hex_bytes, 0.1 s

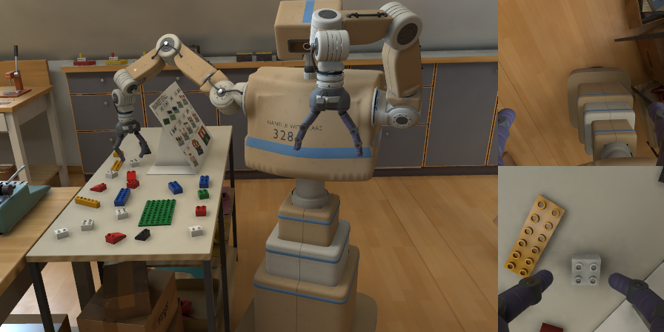R -474 624 1673, 1 100 0, 86 0 51, 54, tips 0 -36 146, 0 35 146. L 176 374 1025, 0 100 0, -94 0 35, 126, tips 0 75 146, 0 -74 147. Base. Camera 666, -1 38 93, 100 3 0

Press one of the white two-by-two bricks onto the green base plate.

7FF7FE821800800800910800800800800800800800800800800800800000800800800800800800800800800
